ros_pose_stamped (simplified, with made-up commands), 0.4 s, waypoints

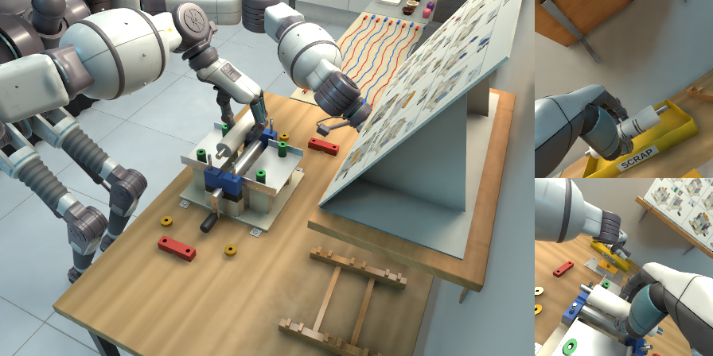R 700 -2 994, 0 1 -100, 100 0 0, 33, tips 21 31 153, 33 85 155, 9 85 154. L 1062 111 889, 40 -3 -92, -91 8 -40, 33, tips 21 -31 153, 34 -84 155, 9 -85 154. Base. Camera 1121 -715 1607, -32 65 -68, 89 45 1
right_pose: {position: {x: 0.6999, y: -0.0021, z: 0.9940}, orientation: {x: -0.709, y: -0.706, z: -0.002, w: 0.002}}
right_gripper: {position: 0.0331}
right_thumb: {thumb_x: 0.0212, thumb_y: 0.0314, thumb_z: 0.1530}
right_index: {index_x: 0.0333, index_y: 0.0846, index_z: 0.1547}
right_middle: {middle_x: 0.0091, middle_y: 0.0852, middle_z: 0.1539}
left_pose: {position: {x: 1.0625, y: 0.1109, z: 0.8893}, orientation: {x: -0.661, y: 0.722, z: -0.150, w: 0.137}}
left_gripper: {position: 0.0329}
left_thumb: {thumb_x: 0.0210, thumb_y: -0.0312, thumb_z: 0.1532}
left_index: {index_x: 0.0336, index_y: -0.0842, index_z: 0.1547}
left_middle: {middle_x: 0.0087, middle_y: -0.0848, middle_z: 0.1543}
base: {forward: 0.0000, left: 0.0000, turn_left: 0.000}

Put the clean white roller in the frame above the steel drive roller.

right_pose: {position: {x: 0.6989, y: -0.0020, z: 0.9811}, orientation: {x: -0.709, y: -0.706, z: -0.003, w: 0.001}}
right_gripper: {position: 0.0183}
right_thumb: {thumb_x: 0.0234, thumb_y: 0.0624, thumb_z: 0.1430}
right_index: {index_x: 0.0315, index_y: 0.0683, index_z: 0.1503}
right_middle: {middle_x: 0.0078, middle_y: 0.0720, middle_z: 0.1496}
left_pose: {position: {x: 1.0711, y: 0.1124, z: 0.8852}, orientation: {x: -0.663, y: 0.724, z: -0.141, w: 0.128}}
left_gripper: {position: 0.0183}
left_thumb: {thumb_x: 0.0245, thumb_y: -0.0628, thumb_z: 0.1427}
left_index: {index_x: 0.0316, index_y: -0.0677, index_z: 0.1499}
left_middle: {middle_x: 0.0079, middle_y: -0.0693, middle_z: 0.1484}
base: {forward: 0.0001, left: 0.0001, turn_left: 0.000}
